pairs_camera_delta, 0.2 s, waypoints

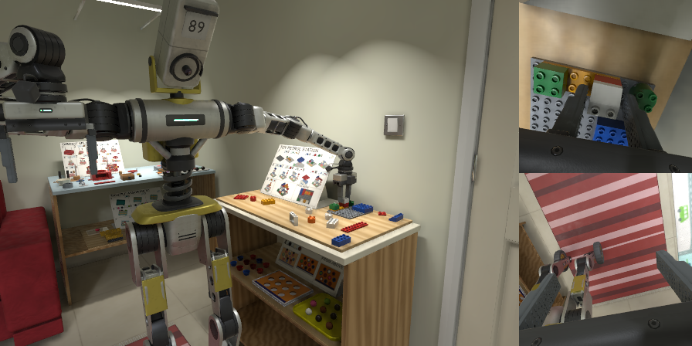R -366 -3 550, 2 98 18, -84 11 -52, 110. L 388 119 1412, 1 98 18, 81 -11 57, 40. Base. Camera 442, -2 -98 -18

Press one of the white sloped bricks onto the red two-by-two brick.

R: position x=-1 y=+0 z=+0 rotation rx=+0.0 ry=+0.0 rz=-0.1 | L: position x=+0 y=-2 z=-1 rotation rx=-0.1 ry=+0.0 rz=+0.1 | base forward=+0 left=+0 turn_left=+0.0
